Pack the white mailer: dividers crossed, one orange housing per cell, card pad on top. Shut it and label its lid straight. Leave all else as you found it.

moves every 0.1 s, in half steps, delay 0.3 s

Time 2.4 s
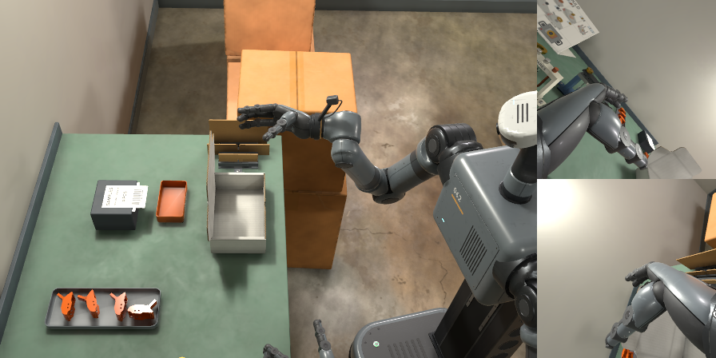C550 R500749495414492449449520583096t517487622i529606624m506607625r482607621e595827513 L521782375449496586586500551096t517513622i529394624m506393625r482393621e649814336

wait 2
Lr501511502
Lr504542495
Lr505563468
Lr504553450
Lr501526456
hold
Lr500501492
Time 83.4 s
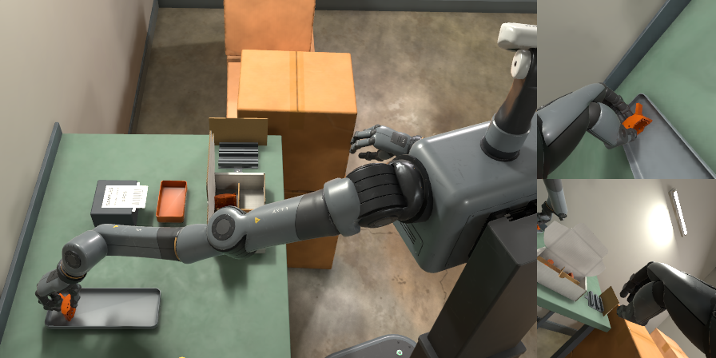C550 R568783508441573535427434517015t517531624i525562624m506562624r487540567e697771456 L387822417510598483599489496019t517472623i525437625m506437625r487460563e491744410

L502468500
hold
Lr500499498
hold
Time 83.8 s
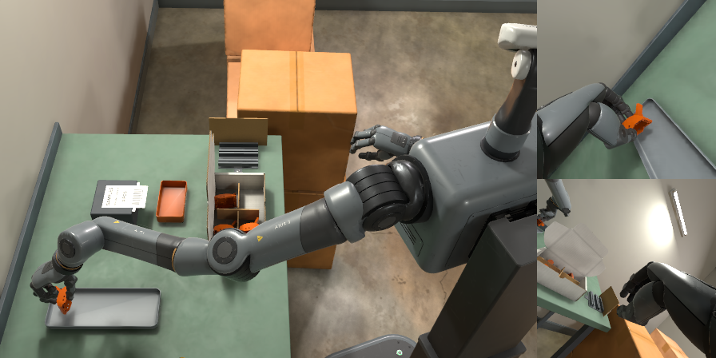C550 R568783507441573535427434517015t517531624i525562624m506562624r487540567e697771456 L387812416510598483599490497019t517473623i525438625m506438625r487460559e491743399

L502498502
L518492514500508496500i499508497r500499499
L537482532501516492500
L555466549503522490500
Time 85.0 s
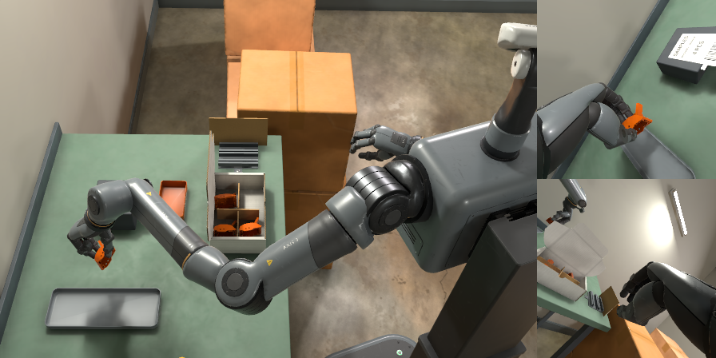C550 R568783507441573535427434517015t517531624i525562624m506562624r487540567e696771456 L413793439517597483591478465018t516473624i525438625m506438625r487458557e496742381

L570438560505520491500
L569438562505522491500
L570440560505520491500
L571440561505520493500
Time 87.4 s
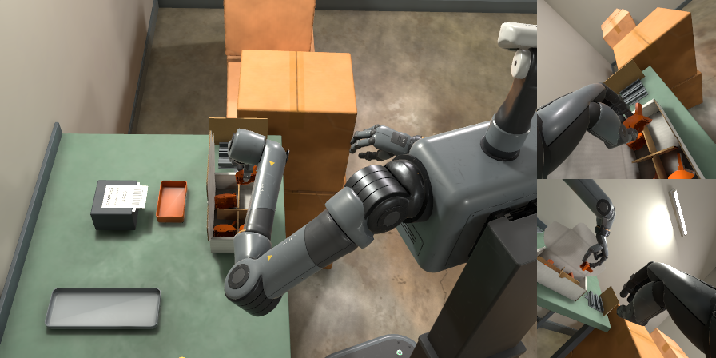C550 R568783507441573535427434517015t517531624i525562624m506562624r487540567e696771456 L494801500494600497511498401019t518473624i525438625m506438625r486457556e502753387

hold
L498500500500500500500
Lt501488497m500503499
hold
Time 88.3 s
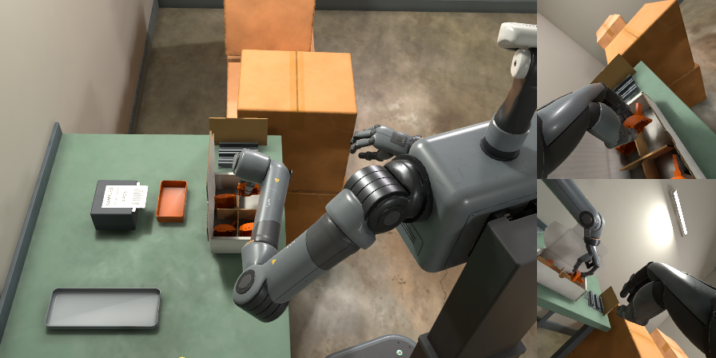C550 R568783507441573535427434517015t517531624i525562624m506562624r487540567e696771456 L495810500488599500510502400019t517473624i525438625m506438625r486457556e507759386

L504514498503488508500
L502526498502494504500
L500540498
L498544498
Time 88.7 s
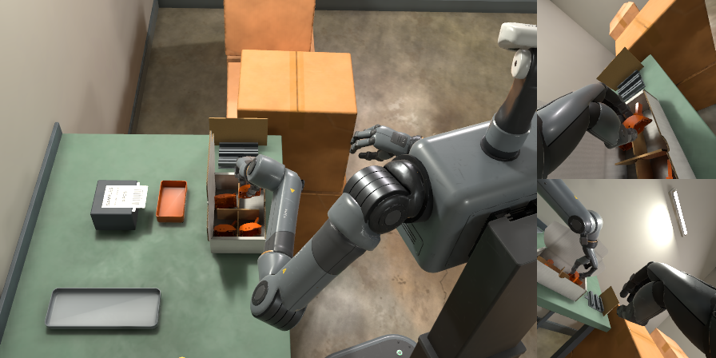C550 R568783507441573535427434517015t517531624i525562624m506562624r487540567e696771456 L496813500480598502523507403019t517473624i525438625m506438625r486457556e515765385

L498540500
L498534500
L500528498t501490498
L498512500t499500500i500501500
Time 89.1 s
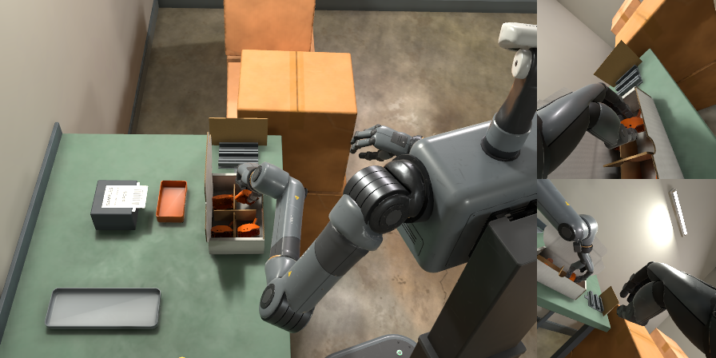C550 R568783507441573535427434517015t517531624i525562624m506562624r487540567e696771456 L496820500479598502525507403018t517473624i525438625m506437625r486457556e518767386

L496506500r500500501
Lt500501500r500500501
Li500499500m500499500r500500499
Lt501500500i500498500m500498500r500500499
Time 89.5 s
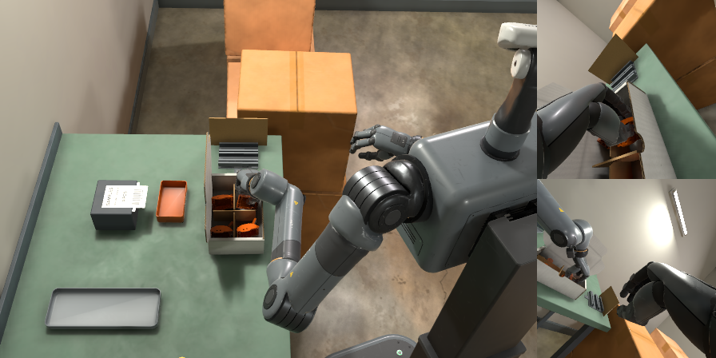C550 R568783507441573535427434517015t517531624i525562624m506562624r487540567e696771456 L495824500479598502525507403006t517464622i524444623m506441624r486457556e518768386

Lt501501500i500497500m500497500
Lt501502500i500497500m500497500
Lt500507500i501492500m500492500r500501502
L500498502t499509501i501490501m500492501r500502506
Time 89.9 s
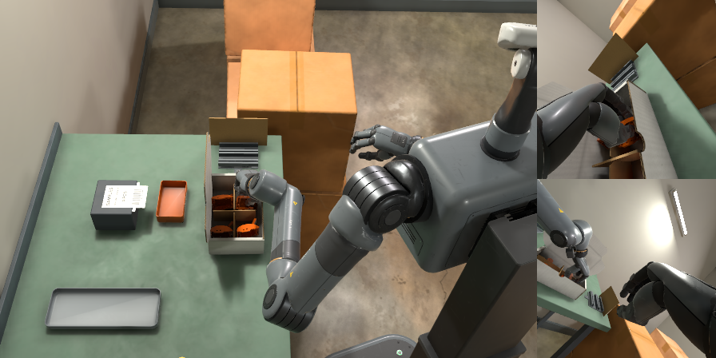C550 R568783507441573535427434517015t517531624i525562624m506562624r487540567e696771456 L495825499479598502525507403008t517465622i524442623m506440624r486457556e518768386

Li501491501m500493501r500503507
Lt499505501r500502507
Lt500503501r500501505
Li500499500
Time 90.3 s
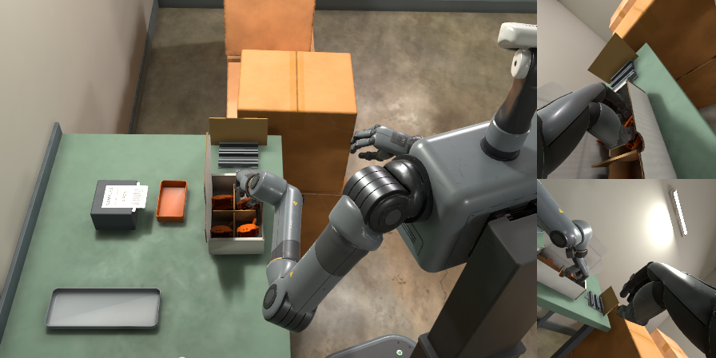C550 R568783507441573535427434517015t517531624i525562624m506562624r487540567e696771456 L495825500479598502525507403023t517472622i525434624m506432624r487459559e518768387

Lr500500502
hold
hold
L500480500
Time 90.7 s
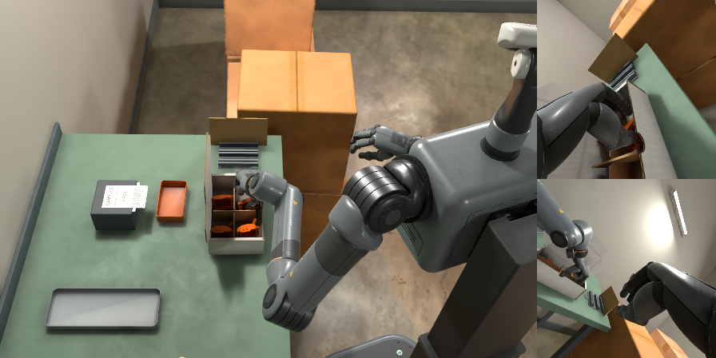C550 R568783507441573535427434517015t517531624i525562624m506562624r487540567e696771456 L495825500479598502525507403030t517477624i526430624m506430625r487460566e518768387

L500458500
L496442498
L491434495
L491440495
L492452497500498500500
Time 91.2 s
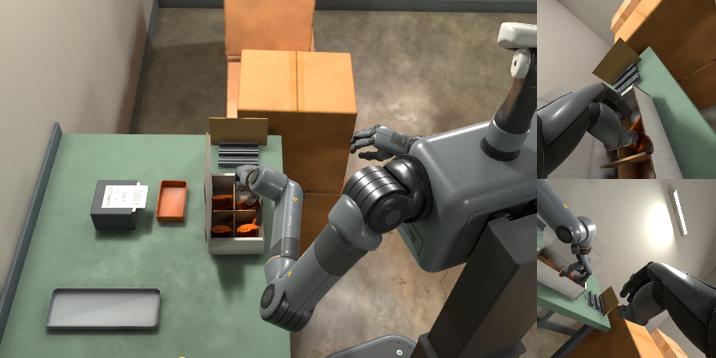C550 R568783507441573535427434517015t517531624i525562624m506562624r487540567e696771456 L494817500479598502525508403030t517477624i526430624m506430625r487460566e516766385

L496470498
L498486500
L498496500
hold
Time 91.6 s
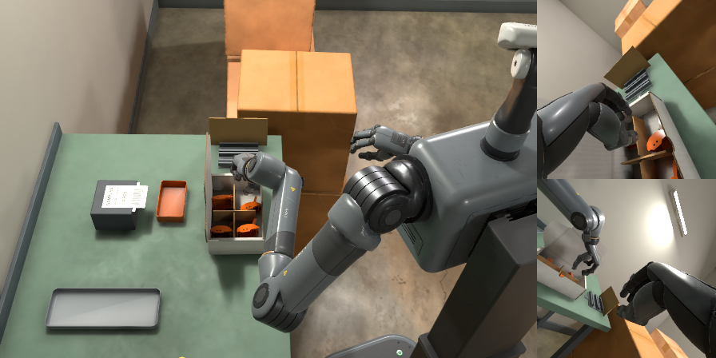C550 R568783507441573535427434517015t517531624i525562624m506562624r487540567e696771456 L493807499479598502525508404030t517477624i526430624m506430625r487460566e513763384

hold
hold
L507508489495498493500
L515516478488496484500e489490495
L518522470483496476500
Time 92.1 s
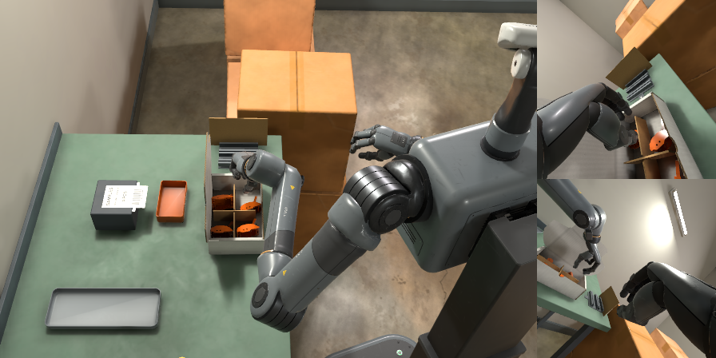C550 R568783507441573535427434517015t517531624i525562624m506562624r487540567e696771456 L493806499479598502525507404030t517477624i526430624m506430625r487460566e513763384

L518524468481494474500
L518524470481494474500
L513524475483494476500
L508528487488496482500
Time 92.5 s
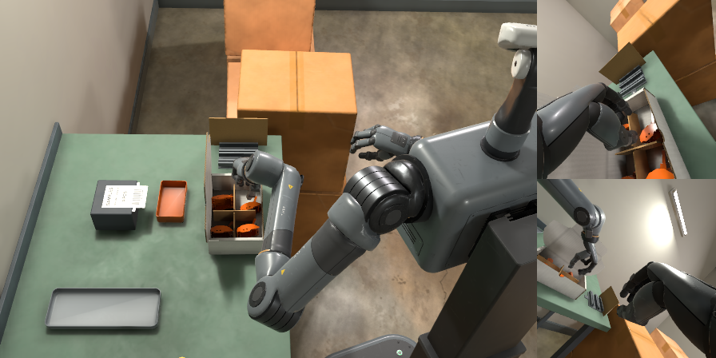C550 R568783507441573535427434517015t517531624i525562624m506562624r487540567e697771456 L496810493492599492528495404030t517477624i526430624m506430625r487460566e510761384

L502530496493498491500
L500528500
L500524500
L500514500
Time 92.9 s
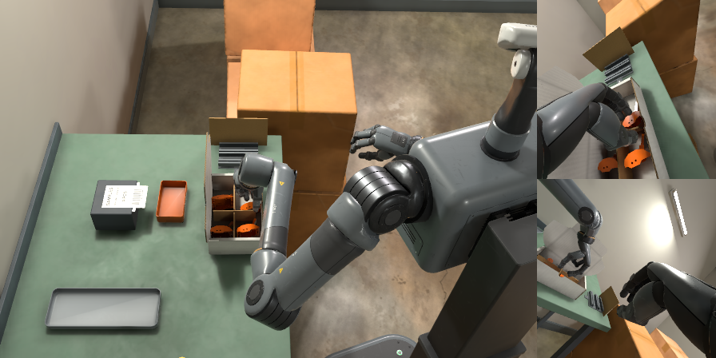C550 R568783507441573535427434517015t517531624i525562624m506562624r487540567e697771456 L499816489508598481530480407030t517477624i526430624m506430625r487460566e510761385

hold
Li500499501
hold
hold
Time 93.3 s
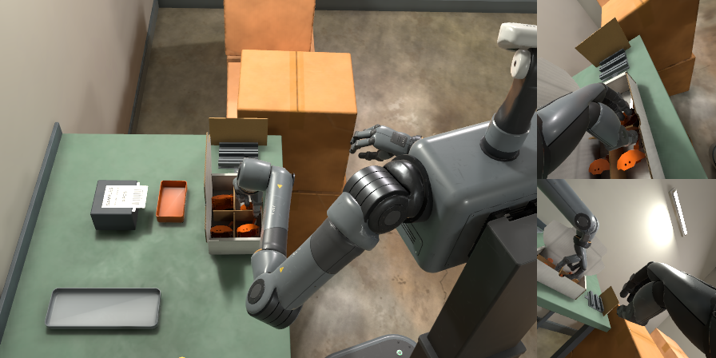C550 R568783507441573535427434517015t517531624i525562624m506562624r487540567e697771456 L499820489508598481530479407030t517477624i526430624m506430624r487460566e511762385

hold
L500504500
L496504498
L490504497i500498500
L486504496
L486502496i500497500
hold
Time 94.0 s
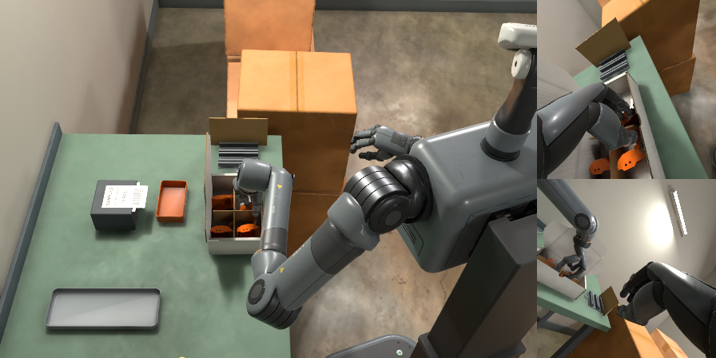C550 R568783507441573535427434517015t517531624i525562624m506562624r487540567e697771456 L498820488508598481530479407030t517477624i526431625m506430625r487460566e510762385

Li500497500
hold
hold
L500506498
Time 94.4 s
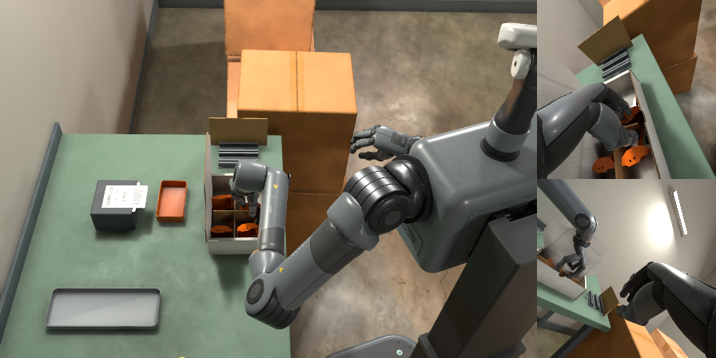C550 R568783507441573535427434517015t517531624i525562624m506562624r487540567e697771456 L496820488508598481530479407030t517477624i526429624m506430625r487460566e510761385

L498508500i500498501
hold
L494508497
L492508497
L490508497i500496501m500499500
L490508497
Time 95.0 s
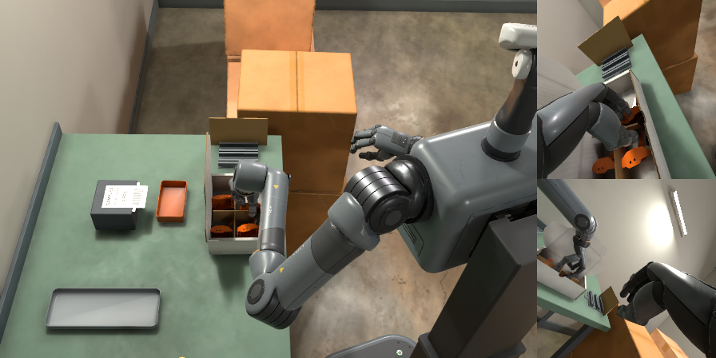C550 R569783507441573535427434517015t517531624i525562624m506562624r487540567e697771456 L496820488508598482530480407030t517477624i526431624m506430624r487460566e510761385

L492508497i500495501
L494508497
hold
Li500495501
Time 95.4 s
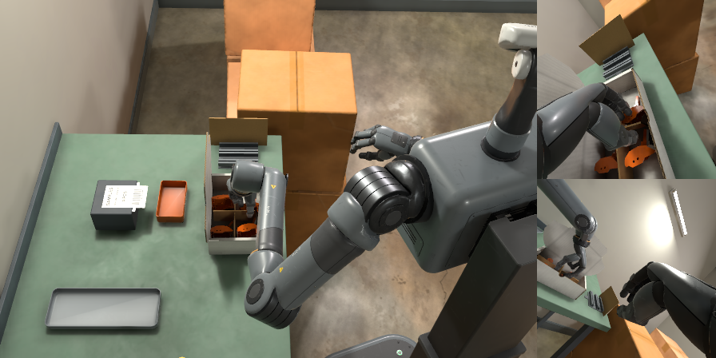C550 R568783507441573535427434517015t517531624i525562624m506562624r487540567e697771456 L495820488508598482530480407030t517477624i526431624m506430624r487460566e509761385

Lm500499501
Li501494502
hold
hold
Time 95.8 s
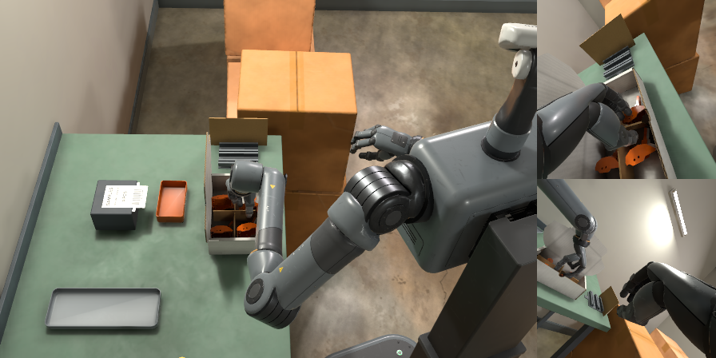C550 R568783507441573535427434517015t517531624i525562624m506562624r487540567e697771456 L494820488508598482530480407030t517477624i526431624m506429624r487460566e509761385

L500498500
L500486500500500500500i501494500
L503482508508498501500
L508486515516494502500i500502499m500501499
L516496522524492503500i500504499
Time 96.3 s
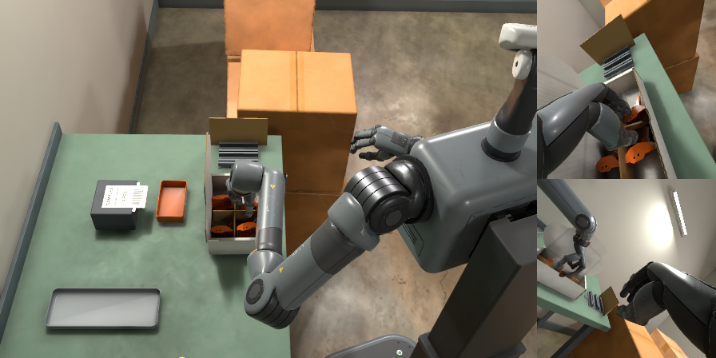C550 R568783507441573535427434517015t517531624i525562624m506562624r487540567e697771456 L494819488508598481530480407032t517477624i526427626m506429625r487460566e509760385

L519500526530490503500
L517502524528492503500i500503500
L512504519522494503500
L507506511512496501500
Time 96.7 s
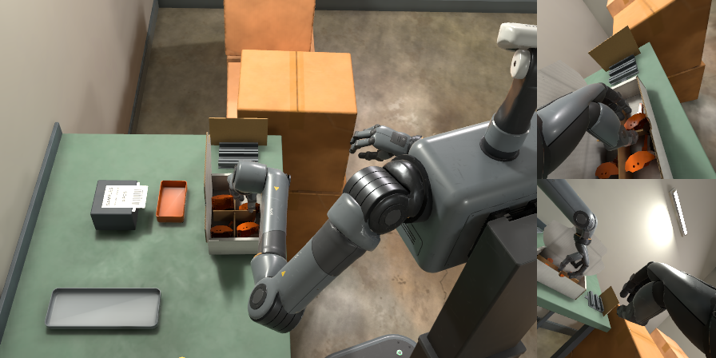C550 R568783507441573535427434517015t517531624i525562624m506562624r487540567e697771456 L496817492507600495534493406031t517477624i526428625m506430624r487460566e515764382

hold
L500500500
hold
hold
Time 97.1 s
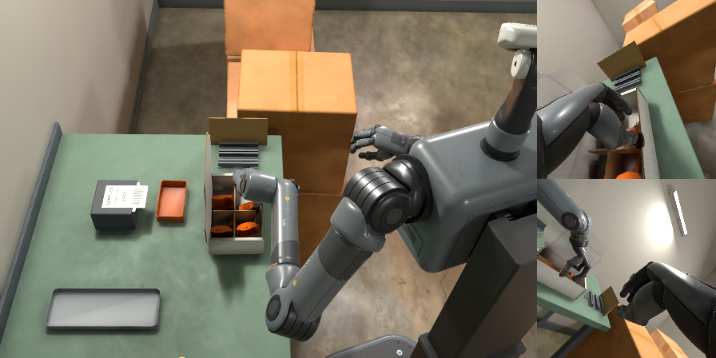C550 R568783507441573535427434517015t517531624i525562624m506562624r487540567e697771456 L499818496506599509538506408030t517477624i526430625m506430624r487460566e520767381

L500508498
L500520498t500499500i500503500m500501500
L500526498t500495500i499506500m500504500
L500524500
L500516500t500495500i499506500m500504500
L502506500t500496500i499506500m500504500
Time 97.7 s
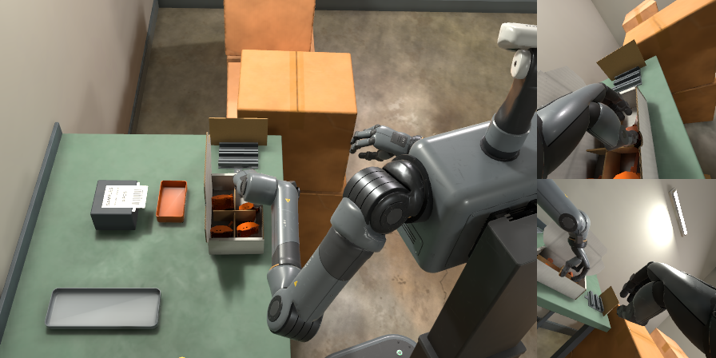C550 R568783507441573535427434517015t517531624i525562624m506562624r487540567e697771456 L499820496506599509538506408029t517476624i526431625m506430624r487460566e521767381

Lt500496500i499506500m500504500
L500500498t500496500i499507499m500504500
L500500498t500495500i499507499m500505500
L500500498t500498499i500502499m500501500
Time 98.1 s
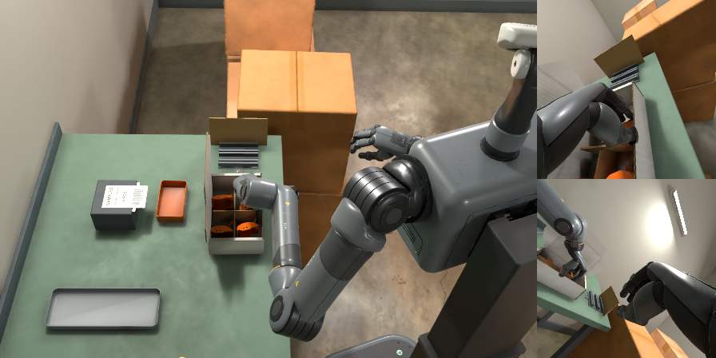C550 R568783507441573535427434517015t517531624i525562624m506562624r487540567e697771456 L499823496506599509538506408017t517470624i525439625m506435624r487460566e522768381

Lt500494498i500502499m500501499
Lt501490496i500504498m500502498r500500497
L498498500t501488497i500505498m500504498
L496498502t501490497r500500497
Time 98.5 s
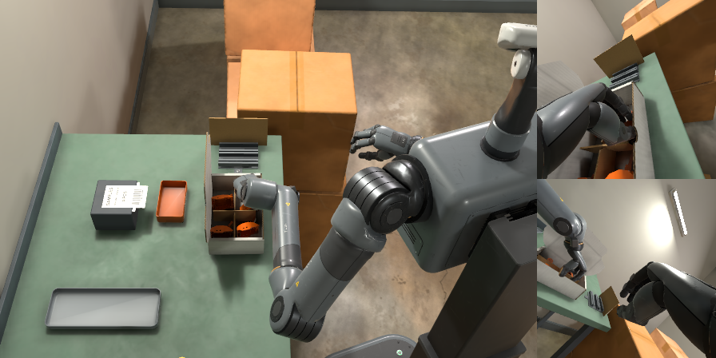C550 R568783507441573535427434517015t517531624i525562624m506562624r487540567e697771456 L499823495506599509538506408013t517470624i524442625m506438625r487460566e522768381

L493498505i500506498r500500497
L491500505r500500497
L491500505r500500497
L493500505
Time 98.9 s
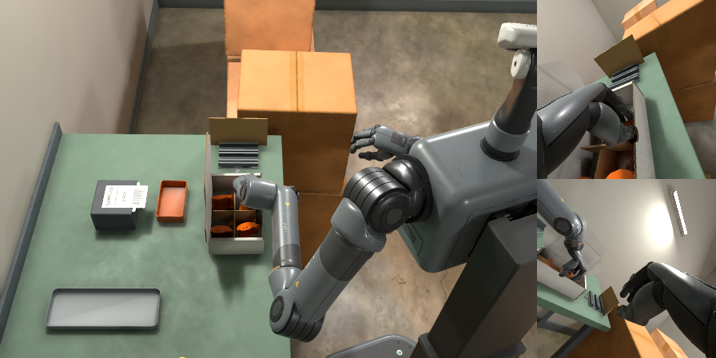C550 R568783507441573535427434517015t517531624i525562624m506562624r487540567e697771456 L498823496506599509538506408011t517468623i524442624m506438624r487460563e521768381

L496500504t501491498r500499497
hold
hold
Lr500499499
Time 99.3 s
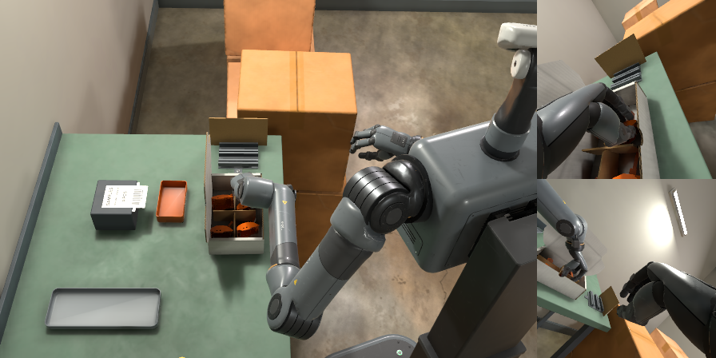C550 R568783507441573535427434517015t517531624i525562624m506562624r487540567e697771456 L497823497506599509538506408011t517468623i524442624m506438624r487460560e521768382

Lt501492498i500505499r500499499
Lt500497499i500502499m500502499
Lt500501500i500499500m500499500r500501501
Lt500501500r500501501
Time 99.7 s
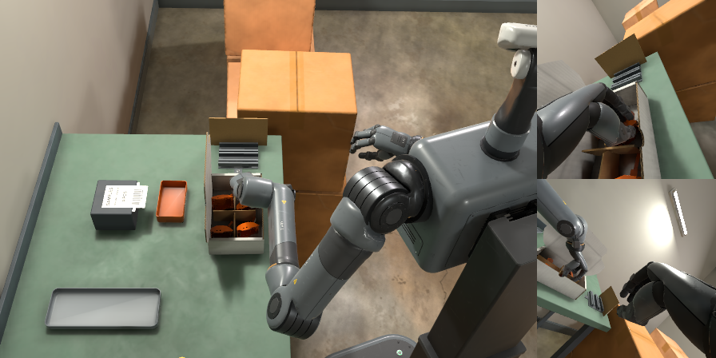C550 R568783507441573535427434517015t517531624i525562624m506562624r487540567e697771456 L496823497506599509538506408011t517468623i524442625m506438624r487458557e521768382

Lt500501500i500498500m500498500
Lt500502500i500498500m500497500
Lt500505500i500495500m500495500
Lt500506500i501491500m500495500r500501504
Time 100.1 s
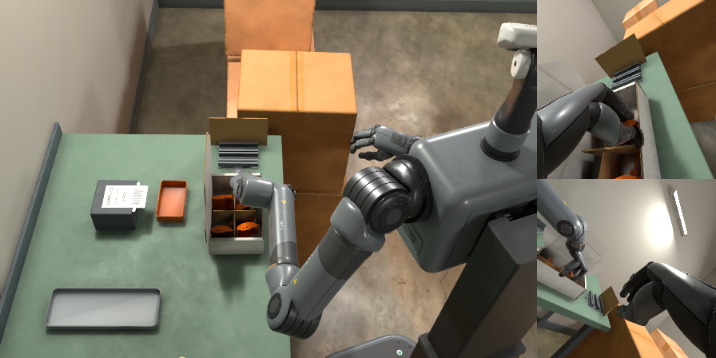C550 R568783507441573535427434517015t517531624i525562624m506562624r487540567e697771456 L496823497506599509538506408015t517470624i525441625m506436624r487459558e521768382

Lt500504500m500497500r500501506
hold
Lr500500505
hold
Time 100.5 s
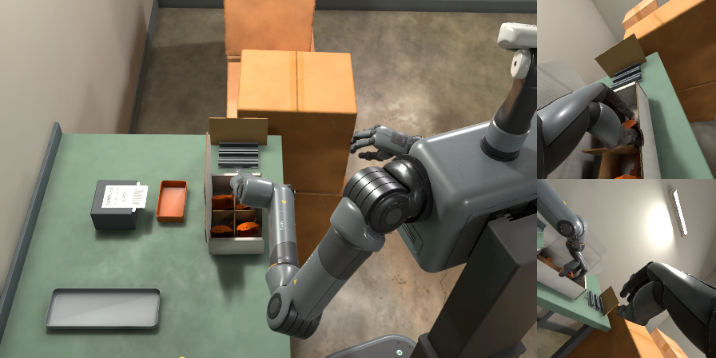C550 R568783507441573535427434517015t517531624i525562624m506562624r487540567e697771456 L496823497506599509538506408027t517475624i525433625m506431624r487460561e521768382

hold
L500482498
L498462496
L496450496
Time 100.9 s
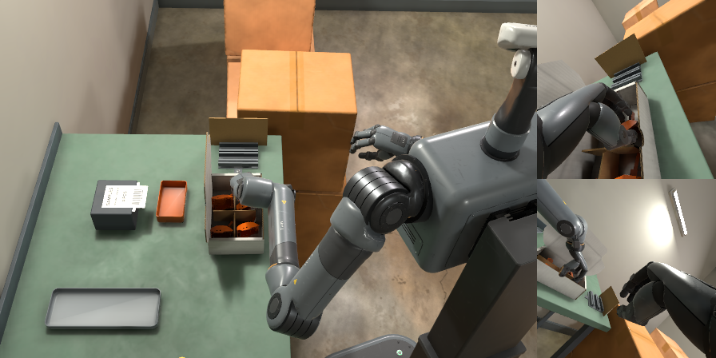C550 R568783507441573535427434517015t517531624i525562624m506562624r487540567e697771456 L496823497506599509538506408028t516475624i526431625m506431624r487460566e521768382

L496444496
L500448498502500502500
L506458503504502504500
L525468511507504511500
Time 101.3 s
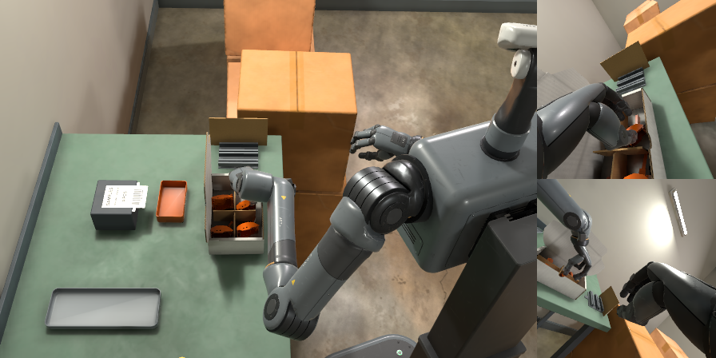C550 R568783507441573535427434517015t517531624i525562624m506562624r487540567e697771456 L496813496506599509538506408028t516475624i526431625m506431624r487460566e518765380

L546472517512506519500
L560478519518510522500
L562482517522514521500
L561488511522516519500
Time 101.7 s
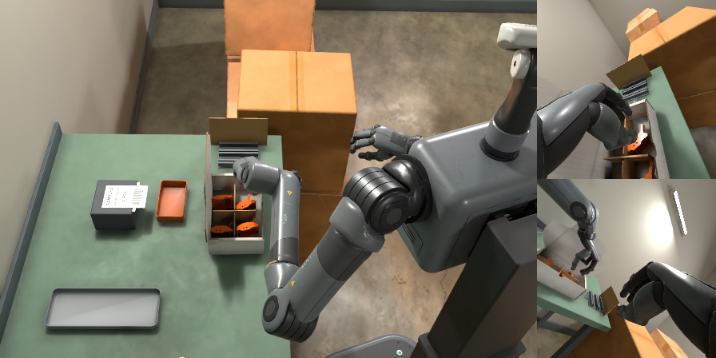C550 R568783507441573535427434517015t517531624i525562624m506562624r487540567e697771456 L501806498497599514535514407028t516475624i526431625m506431624r487460566e521766379

L556490504522518519500
L554488500522520515500
L553484496521524512500
L549480494519526510500
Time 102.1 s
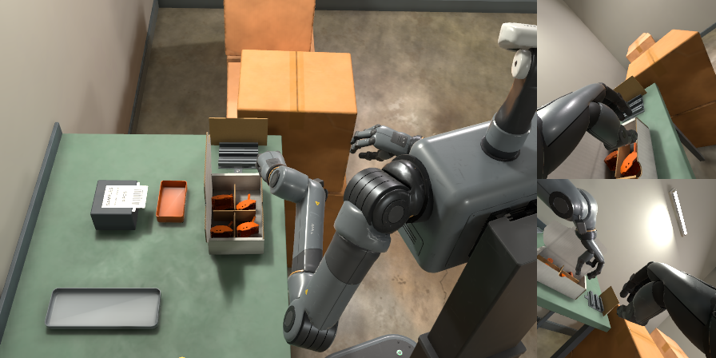C550 R568783507441573535427434517015t517531624i525562624m506562624r487540567e697771456 L513802501485594531520534408028t516475624i526431625m506431624r487460566e531769374

L547478493517526508500
L537480496514522504500
L526486499508518501500
L516494500504512500500
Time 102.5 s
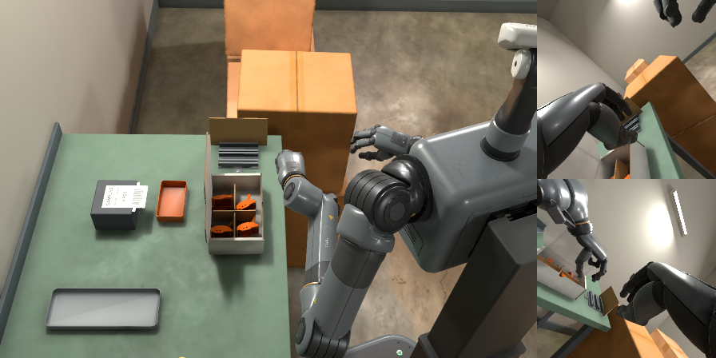C550 R568783507441573535427434517015t517531624i525562624m506562624r487540567e697771456 L525797500485587547500548412028t516475624i526431625m506431624r487460566e534766368

L506498501
L502498500500502500500
hold
hold
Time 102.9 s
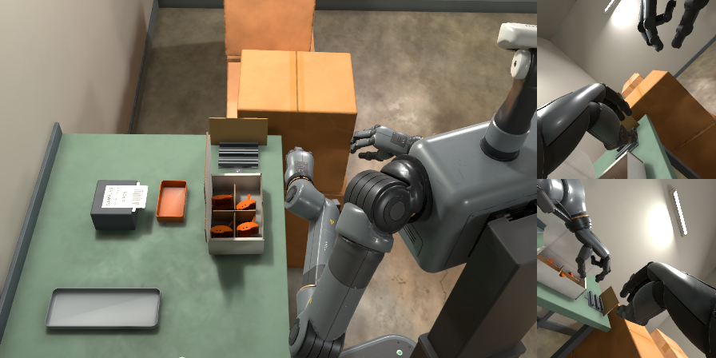C550 R568783507441573535427434517015t517531624i525562624m506562624r487540567e697771456 L529795500489585552492551415028t516475624i526431625m506431624r487460566e530763366

hold
B501500498
B505500492
B510500481
L500502504 B517500469
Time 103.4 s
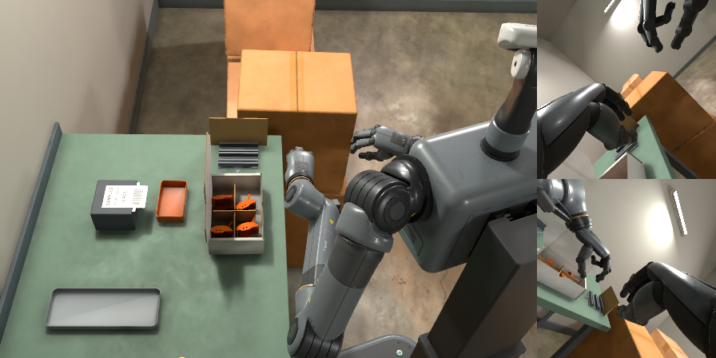C550 R568783507441573535427434517015t517531624i525562624m506562624r487540567e697771456 L529795500489585552491551415028t516475624i526431625m506431624r487460566e530763367

R501502506 B523499458
L501502506 B528499448
B532498440
L502500502 B537498435
